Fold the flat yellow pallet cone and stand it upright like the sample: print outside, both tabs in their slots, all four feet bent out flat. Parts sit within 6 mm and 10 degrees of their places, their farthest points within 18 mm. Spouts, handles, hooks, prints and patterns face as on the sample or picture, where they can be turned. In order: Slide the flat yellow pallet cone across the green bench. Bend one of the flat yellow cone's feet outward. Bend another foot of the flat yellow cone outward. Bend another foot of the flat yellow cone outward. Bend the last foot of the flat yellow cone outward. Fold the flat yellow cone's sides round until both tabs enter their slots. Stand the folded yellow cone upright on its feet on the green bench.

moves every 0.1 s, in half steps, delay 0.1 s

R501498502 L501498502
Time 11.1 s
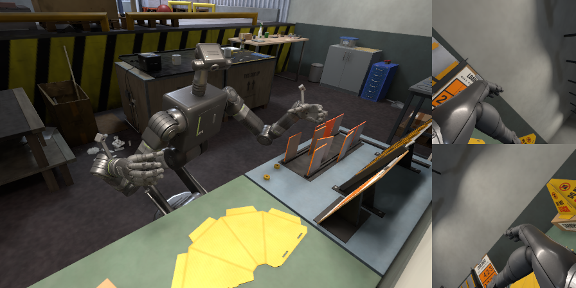C533 R462602391596483522517474405096t515488623i521606624m504606625r487607622l472604602e406680451 L588588457432483429428529563096t515512623i521394624m504394625r487393622l472396602e579666548

R500494503 L500494503
R498482504e502488499 L498480504e498482504
R497466502499500498500e502472499 L495464504499500498500e494462505
R497452502e502458499 L495448504e489446506
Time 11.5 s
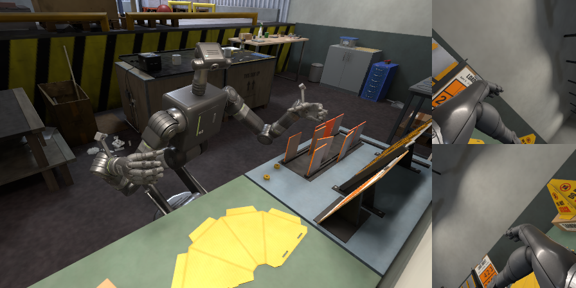C533 R462600391596483522517474405096t515488623i521606624m504606625r487607622l472604602e406679451 L588585457432483429428529563096t515512623i521394624m504394625r487393622l472396602e579664548

R497444502e495452494 L497444502e490442503
R500442503e493450491 L500442503e493440501
R501446502e493452495 L501448502e491444502
R503454500e496454501 L503456500e488448502
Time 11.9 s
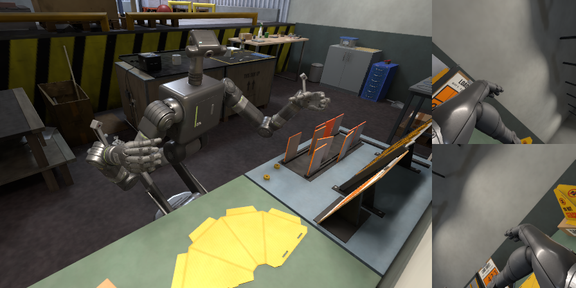C533 R461589391596482522517473405096t515488623i521606624m504606625r487607622l472604602e405670449 L587574458432483429428530563096t515512623i521394624m504394625r487393622l472396602e577653549

R503454500e497454502 L503456500e488450502
R501456502e498456501 L503458500e488452502
R501456502e498456501 L503458500e488452502
R503456500e497454500 L503456500e490450500
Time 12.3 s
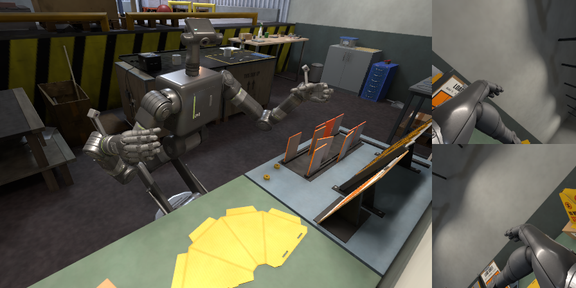C533 R461580391596482522517473405096t515488623i521606624m504606625r487607622l472604602e405661449 L587565458432483429428530563096t515512623i521394624m504394625r487393622l472396602e575643549

R502458499e498456501 L503460500e490452500
R503456500e497456500 L503458500e490452500
R503458500e498456501 L504462499e489456499
R504460499e500456503 L503462500e489456499
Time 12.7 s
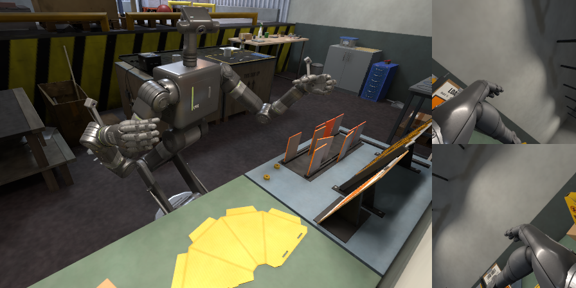C533 R461572391596482522517473405096t515488623i521606624m504606625r487607622l472604602e404652449 L588557457432483429428530563096t515512623i521394624m504394625r487393622l472396602e573633549

R504468499501500502500e505460509 L504472499501500502500e484462500
R503480500e505474509 L504482499e489474499
hold
R503500500 L503502500
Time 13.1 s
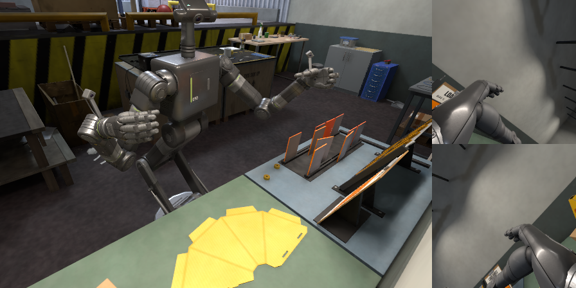C533 R462567391596483522517474405096t515488623i521606624m504606625r487607622l472604602e405645451 L588552457432483429428529563096t515512623i521394624m504394625r487393622l472396602e571625549

hold
hold
hold
B499500499
B492496490
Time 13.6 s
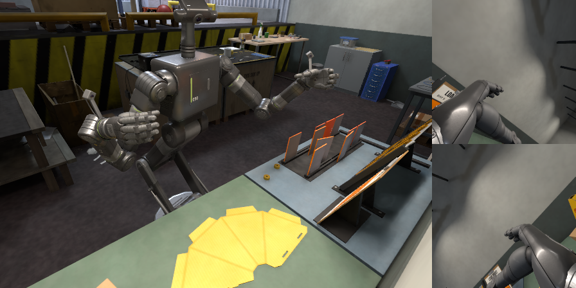C533 R462567391596483522517474405096t515488623i521606624m504606625r487607622l472604602e405645451 L588552457432483429428529563096t515512623i521394624m504394625r487393622l472396602e570626549

B478490472
B463484453
B452480441
B449479438
